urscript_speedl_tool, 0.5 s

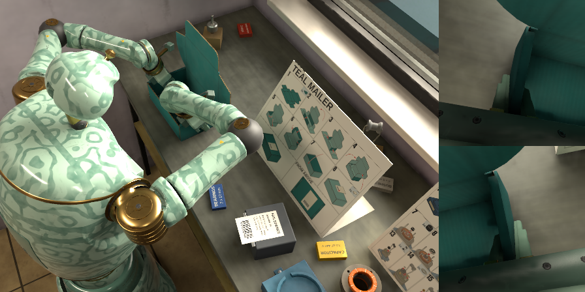R -48 1095 913, 38 90 23, 52 0 -85, 9. L -165 1094 1106, 38 89 25, 53 1 -85, 9. Base. Camera 1116, 0 80 60, 100 0 0

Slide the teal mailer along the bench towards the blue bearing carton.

speedl(in_tool([0.007, 0.000, -0.019, 0.01, -0.02, 0.00]), a=5) # right
rq_move(184) # right
speedl(in_tool([0.002, 0.000, -0.004, 0.00, 0.00, 0.00]), a=5) # left
rq_move(236) # left
set_base([0.000, 0.000, 0.000])
